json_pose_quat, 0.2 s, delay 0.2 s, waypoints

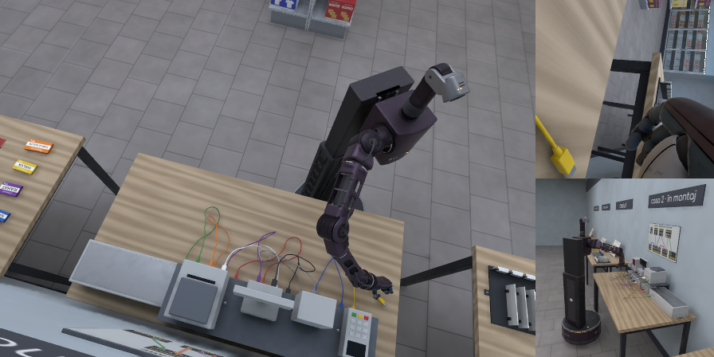R 546 -219 873, 72 8 -68, -11 99 0, 18, tips 14 18 91, 14 60 92, 5 37 62, -8 34 56, -18 33 50. Base. Camera 426 -771 2210, -36 23 -90, 43 90 6
{"arm": {"position": [0.546, -0.219, 0.873], "rotation": [0.397, -0.048, 0.916, 0.022], "gripper": 0.018, "thumb": [0.014, 0.018, 0.091], "index": [0.014, 0.060, 0.092], "middle": [0.005, 0.037, 0.062], "ring": [-0.008, 0.034, 0.056], "little": [-0.018, 0.033, 0.050]}, "base": [0.000, 0.000, 0.000]}

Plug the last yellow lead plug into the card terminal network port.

{"arm": {"position": [0.565, -0.214, 0.857], "rotation": [0.388, -0.105, 0.914, 0.048], "gripper": 0.017, "thumb": [0.014, 0.019, 0.090], "index": [0.014, 0.060, 0.091], "ring": [-0.009, 0.034, 0.055], "little": [-0.017, 0.032, 0.049]}}
